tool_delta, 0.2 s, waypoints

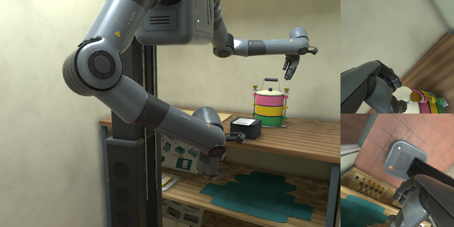R 157 358 879, 46 36 81, -38 91 -18, 35, tips 17 21 124, 26 72 125, 6 73 124, -15 73 121. L 595 139 1489, -26 96 13, -44 0 -90, 30, tips 17 -23 124, 26 -70 125, 6 -70 125, -13 -40 66. Base. Camera 1244, 0 21 98, 100 1 0

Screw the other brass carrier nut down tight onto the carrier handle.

R500500500500500500499t500500500i500500500m500500500r500500500 L477497475498503486499t500500500i500500500m500500500r500500500 B500500500
